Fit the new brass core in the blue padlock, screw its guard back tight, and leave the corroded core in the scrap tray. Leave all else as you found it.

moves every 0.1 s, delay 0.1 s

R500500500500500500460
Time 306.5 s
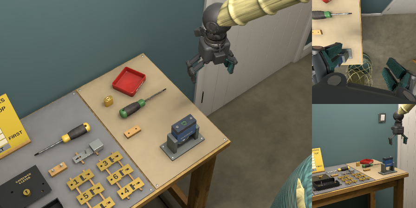C554 R542765480500600500595500532112e622629436

R494502500500496500460
R484505499500489500460
R471510499500479500460
R460515499500471500480
R453518499500466500500
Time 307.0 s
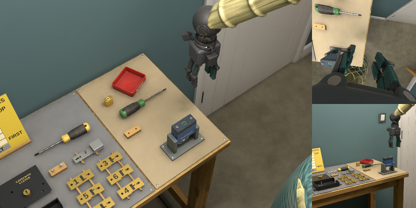C554 R533768480500600499585501553052e619633440

R451518498500464500500
R450518498500463500500e475536527
R449518498501463500500e474539526
R450518499500463501500e473540523
R450518498500463501500e471541519
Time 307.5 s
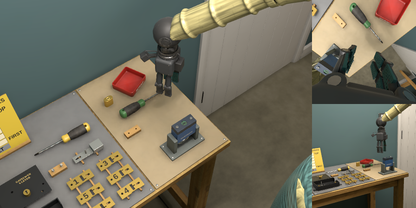C554 R503779479501600499524501597052e602657457

R450519498500463501500
R451520498501463501500
R459524499501463501500
R470530498500464500500
R482530499500470500500
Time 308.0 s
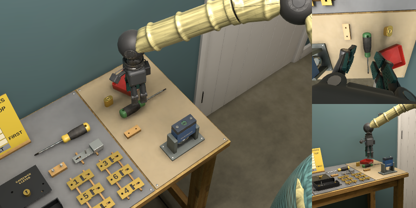C554 R481790478501600500462501592052e588676463

R492526500500479501500e495524510
R498516499500488501500e500514508
R501507500501495501500
hold
hold
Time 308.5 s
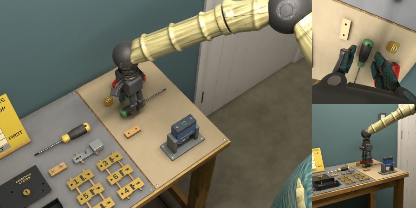C554 R478799478500600500437500578052e584687467

R500500500500500500500
hold
hold
R500507500
R500518502500499500500
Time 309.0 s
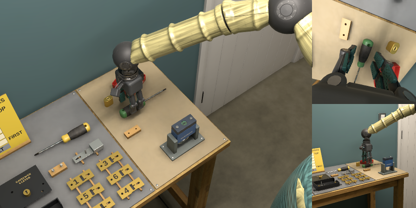C554 R477800478500600500437500578052e584687467

R500524502
R500522501
R500514500
hold
hold
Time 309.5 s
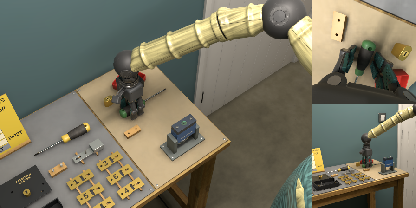C554 R477810479500600500436500577052e582693467

R500500500500500500465
hold
hold
hold
hold
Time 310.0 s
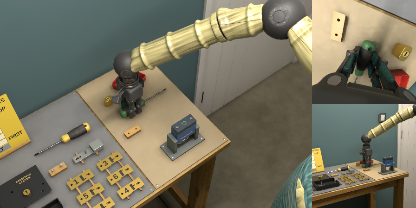C554 R477810479500600500436500577032e582693467

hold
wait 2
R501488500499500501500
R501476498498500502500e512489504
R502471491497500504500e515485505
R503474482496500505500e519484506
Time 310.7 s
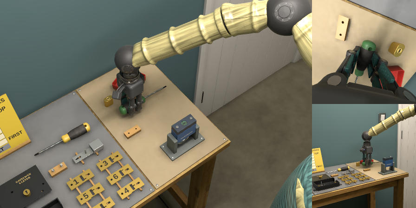C554 R478803478498600498436500577032e585691468

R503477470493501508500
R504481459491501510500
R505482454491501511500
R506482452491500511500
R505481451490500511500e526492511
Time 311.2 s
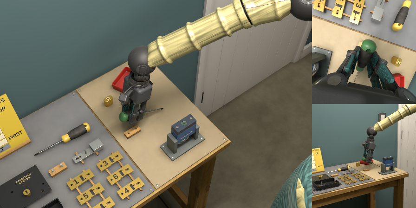C554 R480791456479596484438499578030e599679472

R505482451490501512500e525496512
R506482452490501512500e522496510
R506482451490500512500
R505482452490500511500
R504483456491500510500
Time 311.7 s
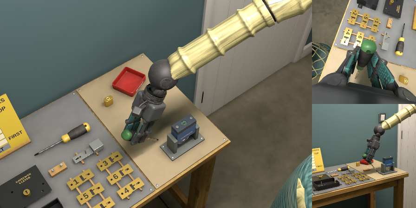C554 R483781432460587470439499579030e609676476

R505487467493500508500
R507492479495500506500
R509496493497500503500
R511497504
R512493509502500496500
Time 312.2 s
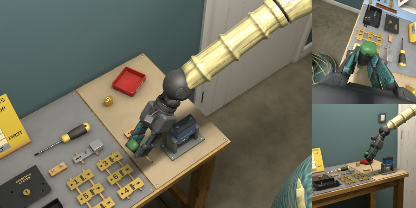C554 R487776420451578462439500579030e615674477

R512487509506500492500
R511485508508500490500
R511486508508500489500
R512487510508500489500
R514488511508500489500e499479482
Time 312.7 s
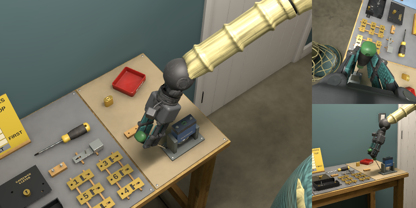C554 R494770425464589472439500579030e617663471

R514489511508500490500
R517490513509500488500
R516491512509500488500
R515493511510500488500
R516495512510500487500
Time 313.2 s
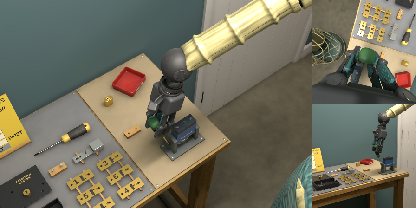C554 R502765431481597485439500579031e617653462

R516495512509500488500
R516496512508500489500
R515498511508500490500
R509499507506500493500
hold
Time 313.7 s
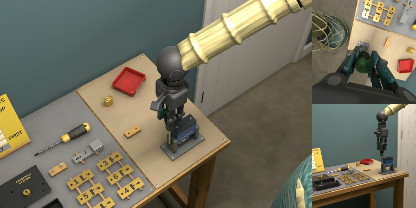C554 R510763437500600500439500579031e613644451

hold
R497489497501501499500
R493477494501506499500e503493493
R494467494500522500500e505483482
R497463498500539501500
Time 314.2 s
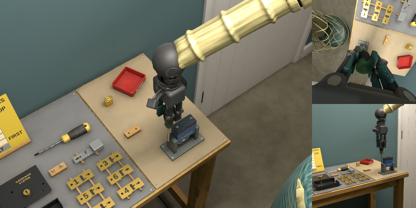C554 R509756436501600501446500584031e613642449

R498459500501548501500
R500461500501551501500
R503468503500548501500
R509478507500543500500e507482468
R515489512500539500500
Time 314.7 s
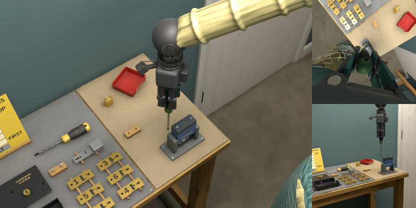C554 R509737436501600500532499595031e615626426

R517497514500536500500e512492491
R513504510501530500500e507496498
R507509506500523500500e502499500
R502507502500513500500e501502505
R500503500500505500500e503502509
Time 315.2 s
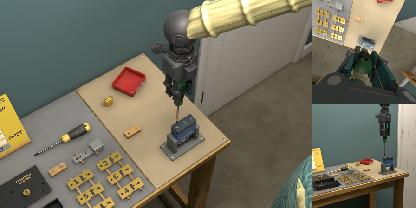C554 R515738442501600500578500563031e619623420

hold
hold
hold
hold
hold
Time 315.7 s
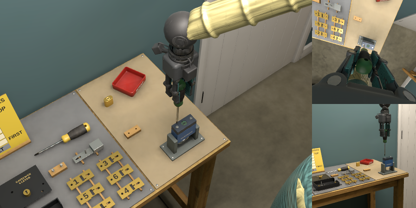C554 R515738442500600500579500561031e619623422

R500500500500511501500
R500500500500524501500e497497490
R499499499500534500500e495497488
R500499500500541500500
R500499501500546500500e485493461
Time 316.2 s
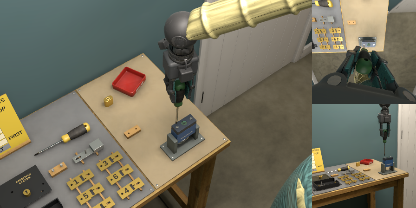C554 R515738442500600500597500525031e618622418

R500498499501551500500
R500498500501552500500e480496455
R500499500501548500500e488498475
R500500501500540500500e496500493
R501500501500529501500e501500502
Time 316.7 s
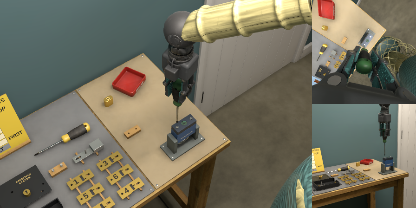C554 R515738442500600500578500437031e609620398

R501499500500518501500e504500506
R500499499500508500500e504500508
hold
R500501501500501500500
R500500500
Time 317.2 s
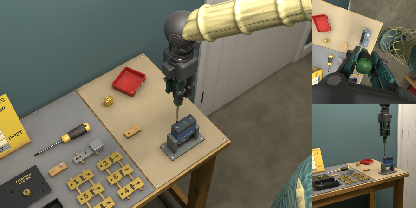C554 R515738442500600500561500421031e610620400

hold
hold
R501505497e502501508
R501510494e503502512
R501511496e502503512
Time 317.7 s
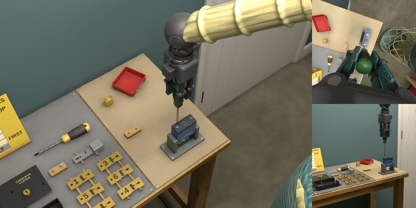C554 R516740441500600500561500421031e611620402

R500508499500496500500e503503515
R500504500499475500500e510504530
R501503500499453500500e518508546
R502503501499444500500
R501503501498442499500e521517558
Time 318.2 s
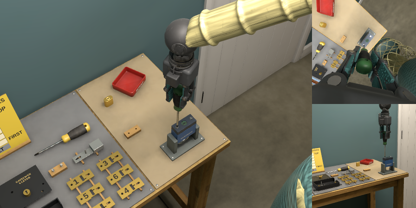C554 R516742440500600501595501468031e617623419

R500503501499442499500
R500504501499442499500e516524554
R501504500498447500500e513524548
R501504500498453500500e509519535
R500504500498452499500e507521534
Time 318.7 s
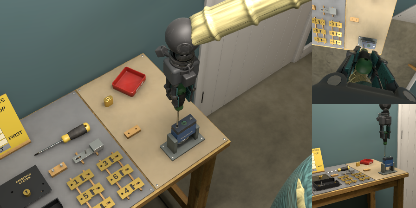C554 R516742441499600501577500564031e625633443

R499504499499447499500e507528540
R500504500498443499500e507533543
R501505500498442499500e507535543
R501505500498442500500e506536541
R500505500498441499500e504537537
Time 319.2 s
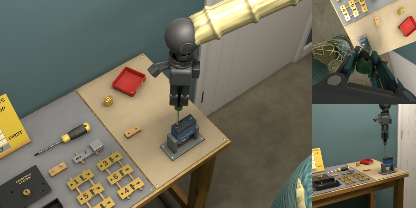C554 R516741441500600502482498598031e629648463

R500505500498442499500e502537533
R500505499498443499500e501536530
R500505499498444499500e500535527
R500506499498445499500e499535525
R500506499498445499500e498535523
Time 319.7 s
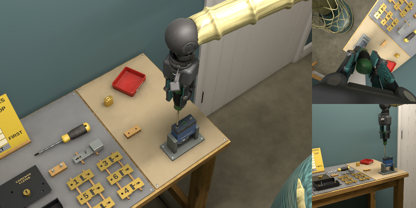C554 R516741441499600502409499541031e629662475

R500506499498445499500e497533520
R501506499498446498500e496532518
R501506499498447498500e496532517
R501506499498448499500e496530514
R501501500499465499500e497519508
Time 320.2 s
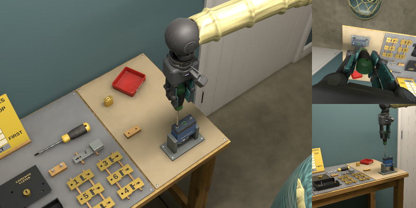C554 R516741441499600501423500436031e628680486

R500496500
R500495500499515499500
R500496499500538499500e502478490
R500498499501550500500e503475488
R500499500501554500500
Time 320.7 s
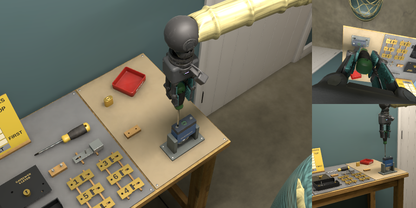C554 R516740441500600500405500469031e628675483

R500499500500554501500e504472484
R500499500500554501500e503474484
R501499500501555500500e502472481
R500499500501555500500
R500499499500555500500e500470476
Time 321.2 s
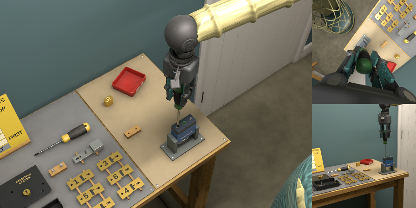C554 R516740441500600500419500558031e629662475

R500499500500556500500
R500499501501557500500e499469471
R500498500501557500500
R500499499501557500500e496469466
R500499500501557501500
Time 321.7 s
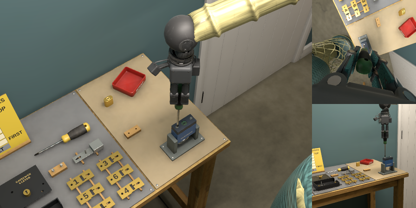C554 R516740441501600500513500599031e628645459

R500499500500555501500e493472462
R500498500500550500500e494480470
R500499500500546500500e494485474
R501500501501548500500e492482468
R501499500501553500500
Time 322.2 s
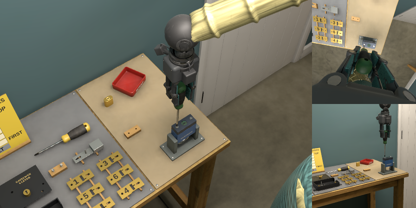C554 R516740441500600500594500534031e624630437

R500498498500556500500
R499499499500557500500e483483451
R500499501501557500500
R500499501501556500500e481489449
R500499499501541501500e488494468
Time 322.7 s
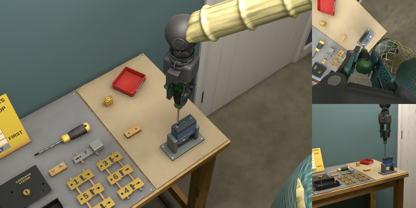C554 R516740441500600500581499441031e616622415

R500499499501520500500
R501500501500506500500e501500501
hold
hold
R500499499500500500500
